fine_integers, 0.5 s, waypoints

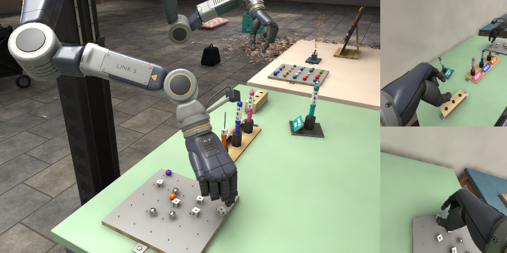R 614 -307 51, 8 12 -99, 82 -58 0, 11, tips 15 28 125, 15 66 126, 6 43 74, -9 40 66, -21 39 59. L 451 301 205, 1 -41 -91, -93 33 -15, 18, tips 15 -23 124, 15 -71 126, 6 -43 74, -10 -40 66, -21 -39 59. Base. Camera 824 -792 487, -45 76 -47, 86 51 0
61448,-30676,5074,-27246,-14126,-1917,1124,1488,2816,12463,1533,6560,12578,593,4321,7403,-948,3984,6629,-2126,3897,5945,45119,30127,20492,16215,-23588,5117,1846,1516,-2337,12417,1529,-7051,12560,635,-4315,7411,-980,-4002,6618,-2107,-3879,5947,0,0,0

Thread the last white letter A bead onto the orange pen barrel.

61448,-30837,1629,-27417,-13939,-1983,1122,1482,2826,12463,1478,6600,12573,580,4316,7408,-952,3976,6630,-2092,3900,5871,45089,30169,20479,16212,-23583,5128,1809,1506,-2299,12412,1490,-6993,12479,627,-4327,7435,-986,-3997,6593,-2082,-3883,5953,9,1,0
